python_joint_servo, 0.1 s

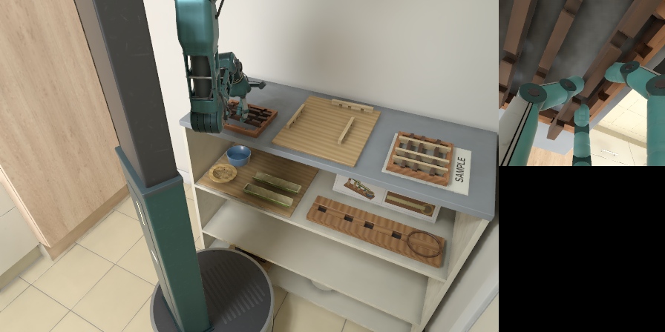R joints -49 -8 115 -13 -68 -158, 299 226 46, -2 3 -100, -88 -48 0, 35, tips 0 -6 152, 30 18 153, -31 18 153. Torso joints 845. Base. Camera -279 -787 756, 40 65 -64, 84 -54 -2
arm.servo_j([-0.857, -0.148, 2.004, -0.219, -1.194, -2.757])
arm.gripper.move(0.035)
arm.move_thumb(0.000, -0.006, 0.152)
arm.move_index(0.030, 0.018, 0.153)
arm.move_middle(-0.031, 0.018, 0.153)
torso.move(0.845)
base.move(0.000, 0.000, 0.000)

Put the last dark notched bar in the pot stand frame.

arm.servo_j([-0.854, -0.152, 1.995, -0.216, -1.175, -2.755])
arm.gripper.move(0.020)
arm.move_thumb(0.000, 0.002, 0.147)
arm.move_index(0.024, 0.014, 0.151)
arm.move_middle(-0.024, 0.014, 0.151)
